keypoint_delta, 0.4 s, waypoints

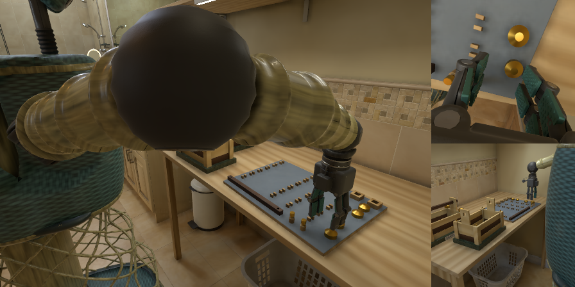R 287 420 534, 0 100 0, 55 0 -84, 52. Base. Camera 491, -1 36 93, 100 3 0

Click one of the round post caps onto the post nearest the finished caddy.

R510499488499500499500500499 B500500499
